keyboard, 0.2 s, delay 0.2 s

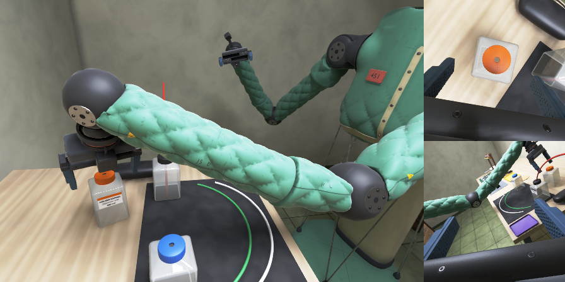R 102 99 974, -5 10 -99, -97 24 8, 110. L -215 287 406, -23 91 36, 84 0 54, 110. Camera 420, 2 43 90, 100 -5 0

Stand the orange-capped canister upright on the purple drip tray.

L> a6 f24 w9
